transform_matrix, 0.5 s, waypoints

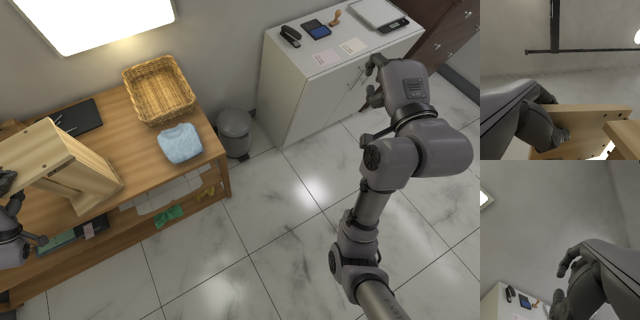R 581 -294 1210, 74 -4 -67, 67 9 74, 8, tips 15 30 108, 22 62 110, 5 43 74, -11 40 66, -27 38 59. L 399 579 1061, 98 -17 8, 9 4 -99, 8, tips 14 -35 124, 21 -59 125, 5 -59 125, -12 -58 121, -31 -60 109. Base. Head 0 66. Camera 220 0 1570, 41 0 -91, 0 -100 0
right matrix: -0.030 0.671 0.741 0.581 0.995 0.090 -0.041 -0.294 -0.094 0.736 -0.671 1.210; gripper: 0.008; thumb: 0.015 0.030 0.108; index: 0.022 0.062 0.110; middle: 0.005 0.043 0.074; ring: -0.011 0.040 0.066; little: -0.027 0.038 0.059
left matrix: -0.166 0.093 0.982 0.399 -0.985 0.040 -0.170 0.579 -0.055 -0.995 0.085 1.061; gripper: 0.008; thumb: 0.014 -0.035 0.124; index: 0.021 -0.059 0.125; middle: 0.005 -0.059 0.125; ring: -0.012 -0.058 0.121; little: -0.031 -0.060 0.109
base: 0.000 0.000 0.000
head: 0.000 1.150

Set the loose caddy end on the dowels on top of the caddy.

right matrix: -0.030 0.671 0.741 0.581 0.995 0.090 -0.041 -0.294 -0.094 0.736 -0.670 1.210; little: -0.027 0.038 0.058
left matrix: -0.167 0.084 0.982 0.399 -0.985 0.033 -0.170 0.579 -0.047 -0.996 0.077 1.054; gripper: 0.000; thumb: 0.020 -0.077 0.101; index: 0.020 -0.032 0.110; middle: 0.005 -0.043 0.116; ring: -0.011 -0.051 0.119; little: -0.034 -0.059 0.108
